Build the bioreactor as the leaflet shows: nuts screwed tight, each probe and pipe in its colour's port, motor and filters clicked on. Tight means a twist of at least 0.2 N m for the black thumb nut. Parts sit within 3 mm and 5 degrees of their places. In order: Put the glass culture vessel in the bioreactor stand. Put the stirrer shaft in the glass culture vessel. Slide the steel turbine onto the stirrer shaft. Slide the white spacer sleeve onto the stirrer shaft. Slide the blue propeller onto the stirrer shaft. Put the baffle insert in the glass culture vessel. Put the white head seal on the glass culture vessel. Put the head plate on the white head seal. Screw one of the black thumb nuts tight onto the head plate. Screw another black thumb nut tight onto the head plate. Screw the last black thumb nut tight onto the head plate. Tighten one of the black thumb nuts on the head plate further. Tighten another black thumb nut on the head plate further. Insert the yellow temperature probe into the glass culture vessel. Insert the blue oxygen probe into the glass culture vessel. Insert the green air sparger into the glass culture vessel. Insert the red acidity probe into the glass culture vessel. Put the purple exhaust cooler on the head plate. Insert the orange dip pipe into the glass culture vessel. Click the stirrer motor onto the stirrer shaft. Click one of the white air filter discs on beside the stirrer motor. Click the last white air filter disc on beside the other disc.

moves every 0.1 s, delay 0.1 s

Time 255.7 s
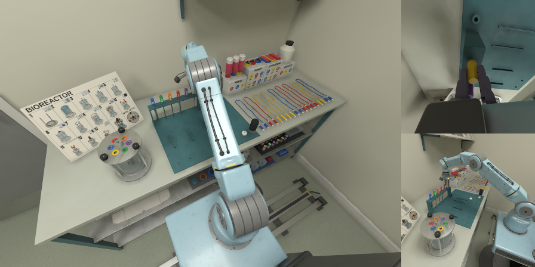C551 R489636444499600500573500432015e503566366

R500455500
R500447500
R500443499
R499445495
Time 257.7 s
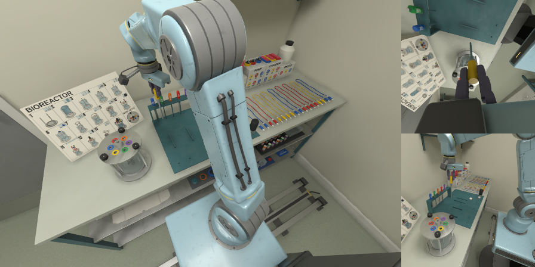C551 R455592374500600500581500442015e502521309

R461496460500497500500
R460497462499497500500
R458497462499498501500
R458497464500498501500
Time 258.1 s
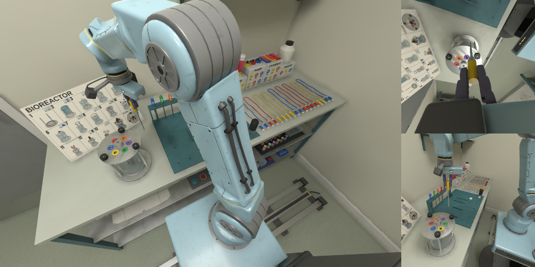C551 R439590356500600500583500445015e498521303

R458498465500497500500
R459500466500497500500
R467507474
R482515485
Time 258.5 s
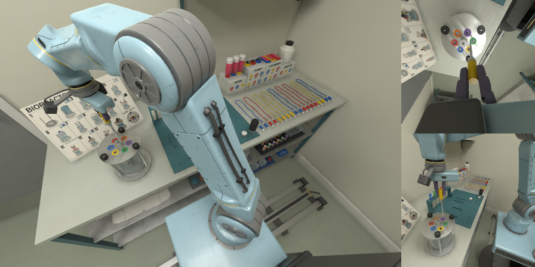C551 R420589340500600500585500448015e490523300

R493515494
R498508498
R500502500
hold
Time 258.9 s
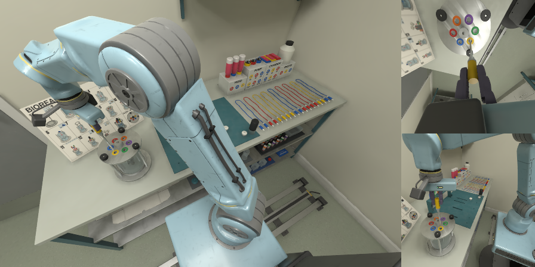C551 R415595336500600500586500448015e487525300

hold
hold
hold
R499505500500499500500
R498510500500499499500
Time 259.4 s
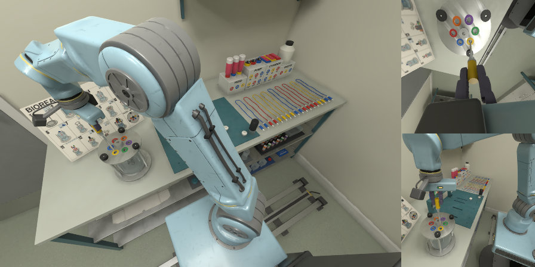C551 R415595336500600500586500448015e487525300

R499511500
R500508500
R500506500
R500506500
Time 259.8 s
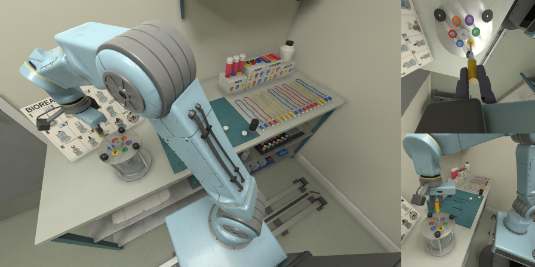C551 R415599336500600500586500449015e485526300

R500504500
hold
hold
R500511500
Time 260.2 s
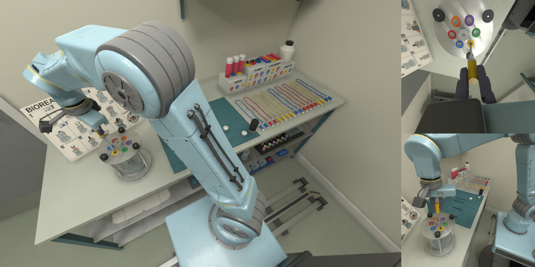C551 R415600336500600500586500449015e485526300

R500522500
R499530500
R500534500
R500535500
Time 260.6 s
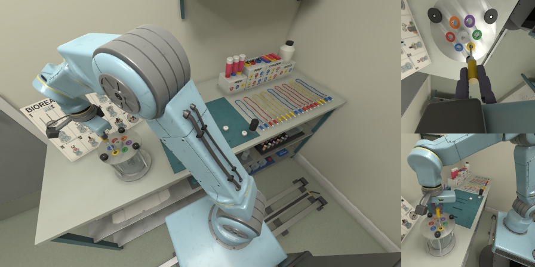C551 R415609336500600500586500449015e483527301

R500533500e491507509
R500525499
R501518500
R500511499
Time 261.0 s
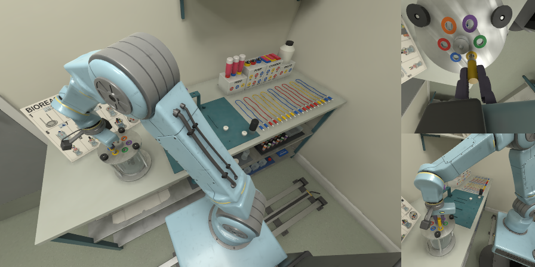C551 R415623336501600500586500449015e478531304

R500507500
R500504500
hold
hold
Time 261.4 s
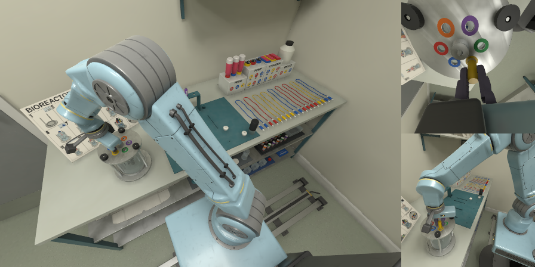C551 R415626336500600500586500449015e477532305

R500500500500500500510
R500500500500500500507
hold
hold
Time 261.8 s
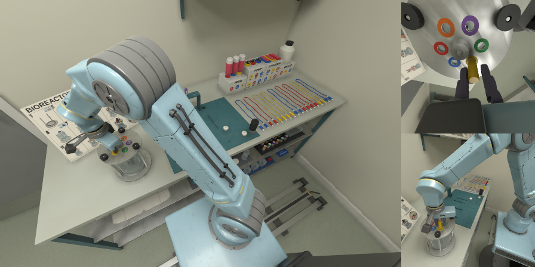C551 R415626336500600500586500449022e477532305

hold
R499500500
R498500501
hold
hold
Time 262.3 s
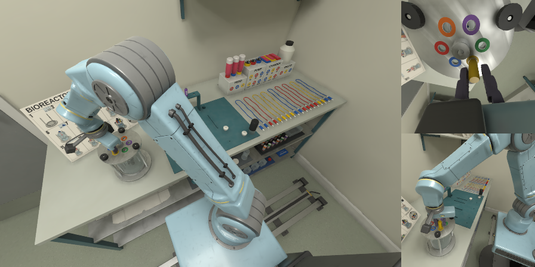C551 R415626336501600500586500449022e477532305

hold
R500485500
R501471502500499500506
R504467509500494500500
R507473520500488500500
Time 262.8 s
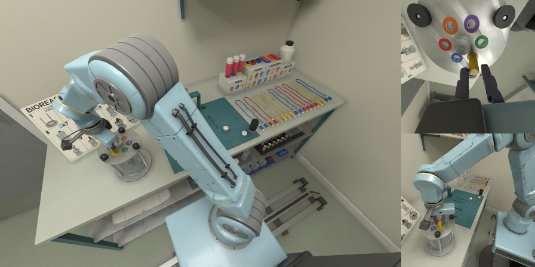C551 R415620337500600500586500449022e479530304

R510487530500481500500
R512499537500475500500
R513506541500472500500
R514508542500472500500
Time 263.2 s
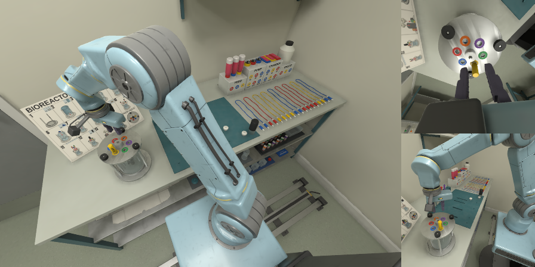C551 R419613349500600500597500475028e483530310

R515508542500472500500
R515507542500472500500
R515507543501471500500
R514507543501472500500
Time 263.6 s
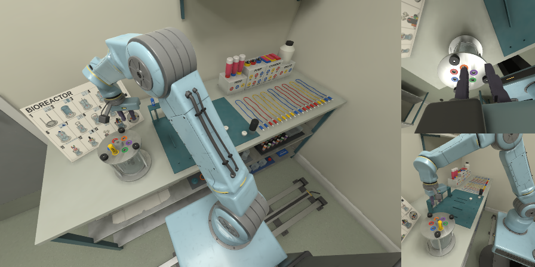C551 R425617367500600500598500517028e485534322

R514507543500471500500
R514507542500471500500
R515507542501472500500
R515508543501472500500
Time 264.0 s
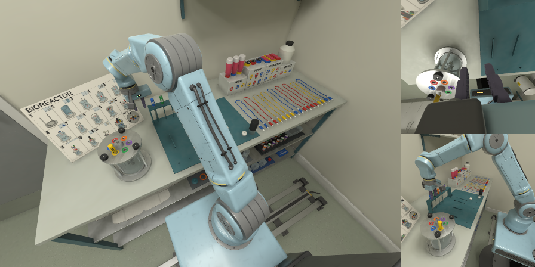C551 R431620386500600499582501557028e487540334

R514507542500472500500
R514507540500473500500
R511506533501478500500
R508504523501485500500
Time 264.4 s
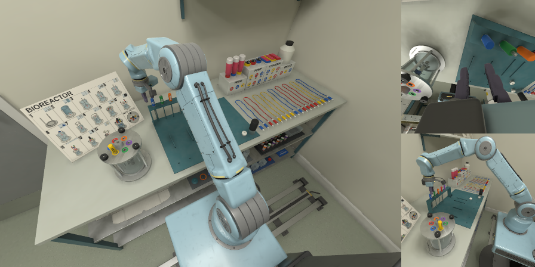C551 R437623404500600499552501586028e490549347

R504501511500492500500
hold
hold
R499500499
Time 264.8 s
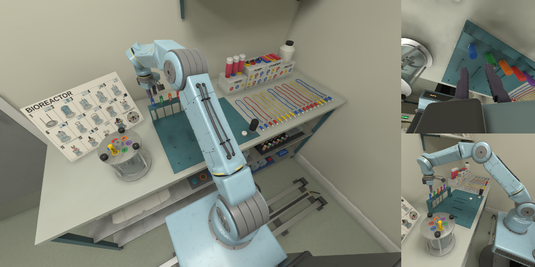C551 R439624411500600500538501592028e491553351

hold
hold
hold
R494509502
R490517504
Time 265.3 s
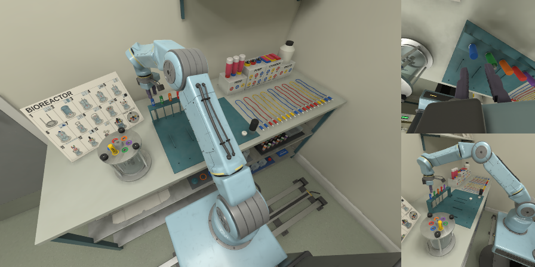C551 R439624411500600500539500592028e491553351

R491523504
R497522502
R501517502
R502510505
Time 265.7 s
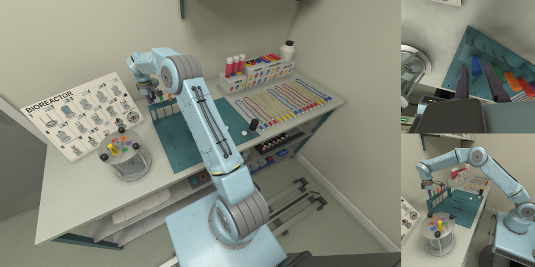C551 R436634412500600499538501592028e488558353

R502505504501500500500
hold
hold
hold
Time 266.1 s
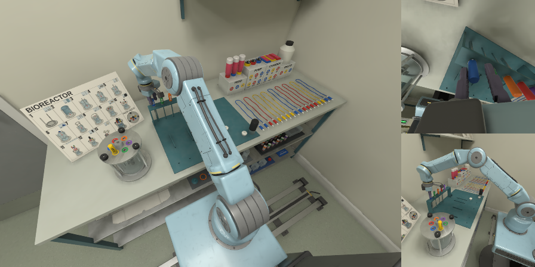C551 R436635413500600500538500592028e488559355

R500500500500500500472
hold
hold
hold
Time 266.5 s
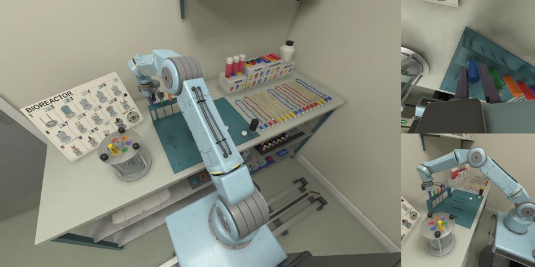C551 R436635413500600500538500592016e488559354

hold
hold
hold
hold
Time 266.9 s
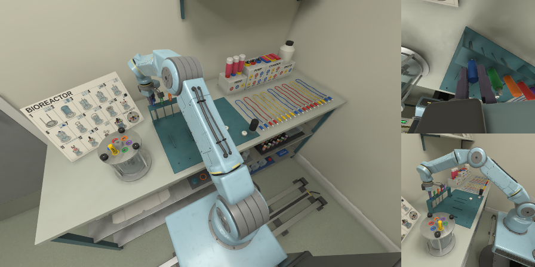C551 R436635413500600500538500592015e488559354

R500487500
R500472500
R500459499
R500452500
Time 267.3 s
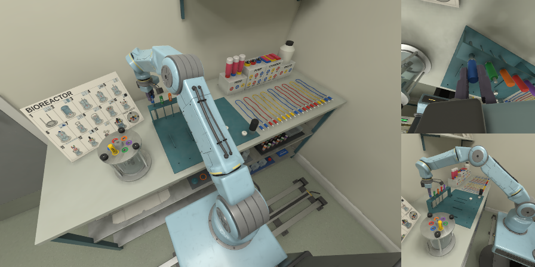C551 R436628413500600500538500592015e488557353

R500448500
R500447499
R498449494
R496452487
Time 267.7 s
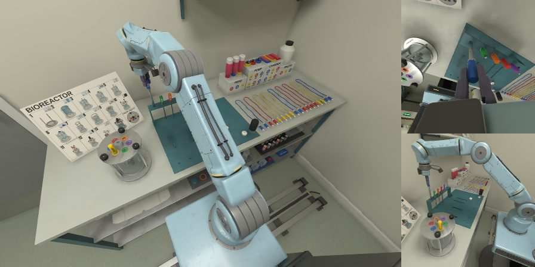C551 R436605413500600500538500592015e488553349

R491460475500497500500
R486467465500494500500
R484473459499493499500
R484477456499493500500
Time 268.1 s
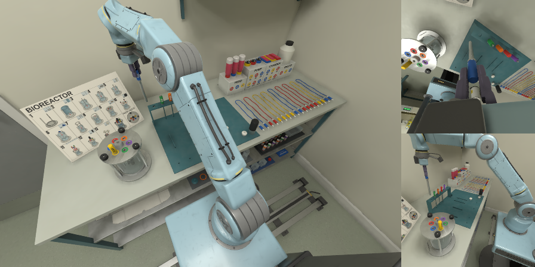C551 R432588401500600500533500594015e487546342

R484480455500493500500
R483481454500493500500
R482488454500494500500
R482495453500494500500
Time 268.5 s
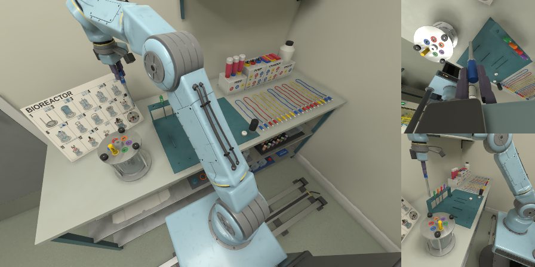C551 R425580381500600500523500597015e488537330

R483502452500493500500e504487480
R482508453500493500500
R482513454499493500500
R482515452499493500500
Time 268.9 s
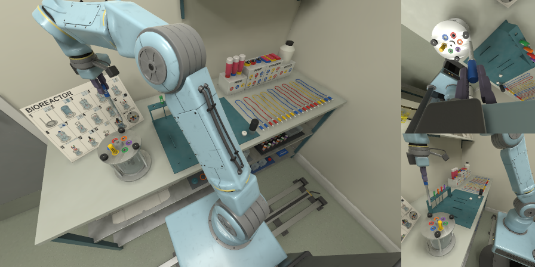C551 R417582360500600500513500599015e489531321

R483516455500493500500
R484517458500494500500
R489518471500496500500
R495518486
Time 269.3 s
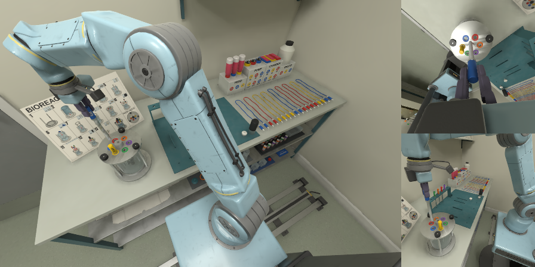C551 R410589341500600500504500600015e487529314

R499511496
hold
hold
hold
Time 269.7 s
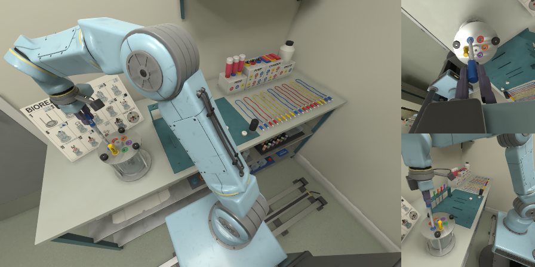C551 R410593339500600500503500600015e486529313

hold
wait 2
R500506501500500501500
R501512501499500502500
R501514501
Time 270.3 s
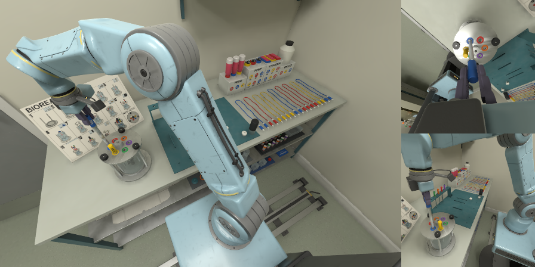C551 R410595339499600500503500600015e487529313

R500511500
hold
hold
hold
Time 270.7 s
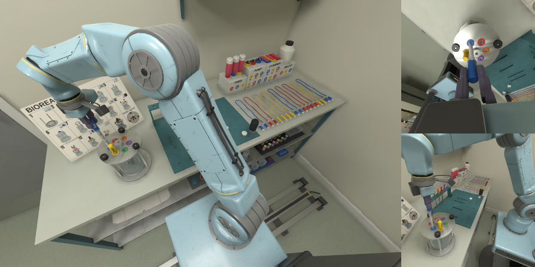C551 R410598339498600499503501600015e487529314

R500512500
R500524500
R500532500
R500535500
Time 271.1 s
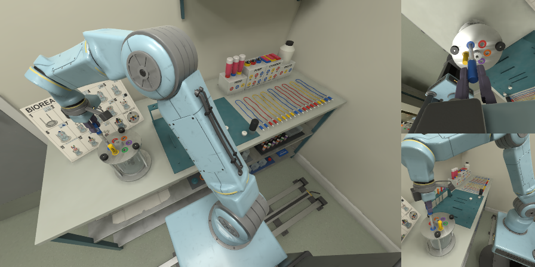C551 R410605339498600499503501600015e486530315

R500537500
R499535500
R500527500
R500519500
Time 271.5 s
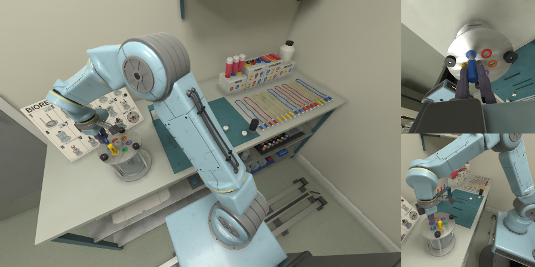C551 R410621339498600499503501600015e482534318

R500513500
R500509500
R500505500
hold
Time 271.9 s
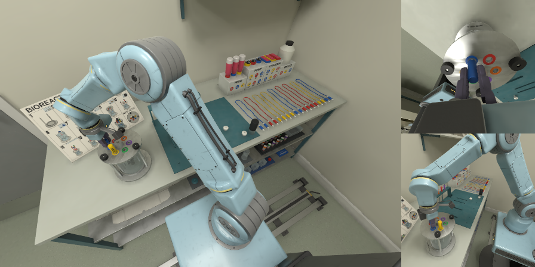C551 R410626339498600499503501600015e480536320

hold
R500500500500500500510
R500500500500500500507
hold
hold
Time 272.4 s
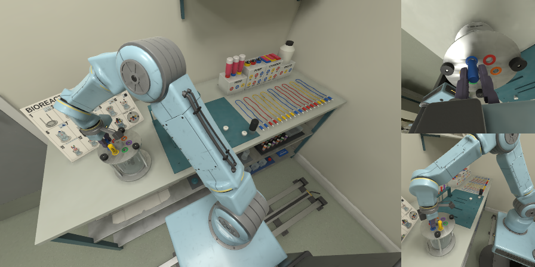C551 R410626339498600499503501600022e480536320

hold
R500500499
hold
R500500499
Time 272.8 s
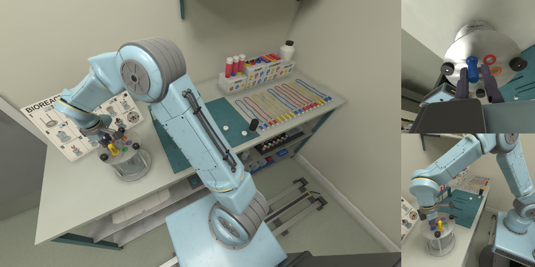C551 R410626339498600499503501600022e480536320

hold
hold
R500486500
R502472503500500500506
R510470516501501500500
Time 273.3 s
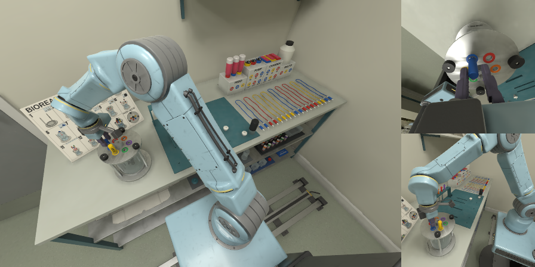C551 R410622339498600499503501600022e481535319

R517477532500502500500
R523490543500503499500
R525500548500504499500
R525505548500504500500
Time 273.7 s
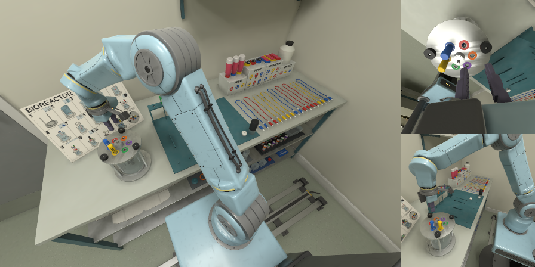C551 R417614353499600500506500600028e486532321

R526506550500503500500
R526506549500503500500
R526505548500504500500
R526505548500504499500
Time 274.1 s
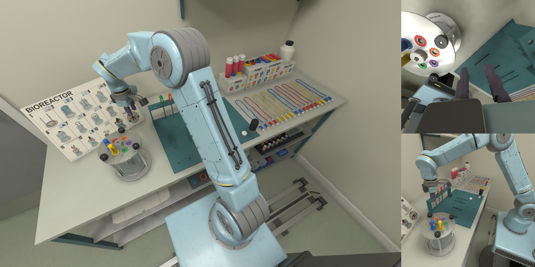C551 R429617375499600499512501599028e491535330

R526505548501503499500
R526506548501503500500
R526505548500503500500
R525505549500504500500
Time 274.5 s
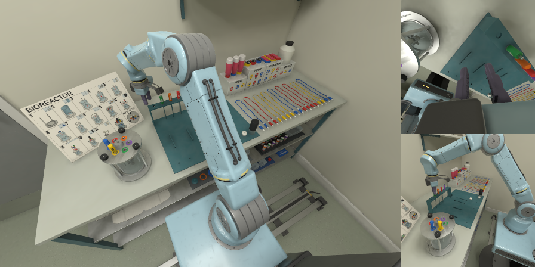C551 R440619396499600500517500599028e494541340

R524505547500504500500
R520504536
R514503526501502499500
R507501513
